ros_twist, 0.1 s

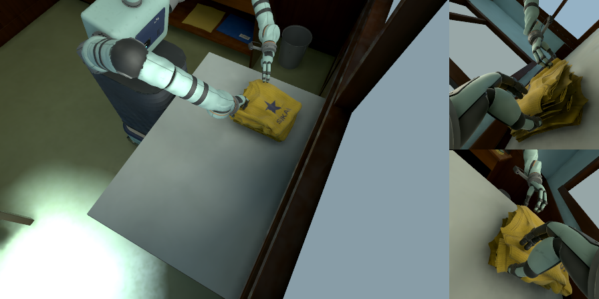R 577 -79 96, 2 8 -100, 25 96 8, 40, tips 12 13 105, 17 66 106, 3 66 106. L 599 127 84, 28 -60 -75, -32 67 -67, 48, tips 13 -9 105, 18 -70 105, 3 -70 105. Base. Camera 791 -589 912, -20 38 -91, 88 48 1

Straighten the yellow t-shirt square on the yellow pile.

right_twist: {linear: {x: -0.001, y: -0.004, z: -0.017}, angular: {x: 0.00, y: 0.00, z: 0.00}}
right_gripper: {position: 0.040}
right_thumb: {thumb_x: 0.000, thumb_y: 0.000, thumb_z: 0.000}
right_index: {index_x: 0.000, index_y: 0.000, index_z: 0.000}
right_middle: {middle_x: 0.000, middle_y: 0.000, middle_z: 0.000}
left_twist: {linear: {x: 0.005, y: -0.027, z: -0.043}, angular: {x: 0.00, y: 0.00, z: 0.00}}
left_gripper: {position: 0.048}
left_thumb: {thumb_x: 0.000, thumb_y: 0.000, thumb_z: 0.000}
left_index: {index_x: 0.000, index_y: 0.000, index_z: 0.000}
left_middle: {middle_x: 0.000, middle_y: 0.000, middle_z: 0.000}
cmd_vel: {linear: {x: 0.000, y: 0.000}, angular: {z: 0.00}}
